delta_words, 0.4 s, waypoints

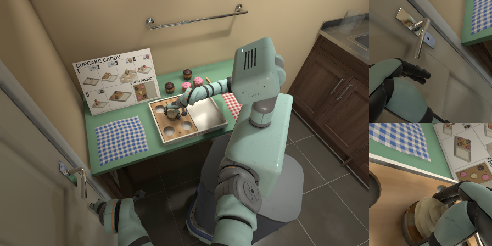R -54 872 743, 0 100 0, -92 0 40, 68, tips 12 -2 105, 18 79 106, 3 79 105. L -230 703 180, 0 100 0, 91 0 -41, 81, tips 13 10 103, 18 -89 104, 3 -90 105. Base. Camera 1717, 1 78 62, 100 -2 0

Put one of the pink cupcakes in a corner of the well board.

R right 5 up 70 away 16 ccw 1 open 8t500497500i500504500m500504500 L right 0 B500500500
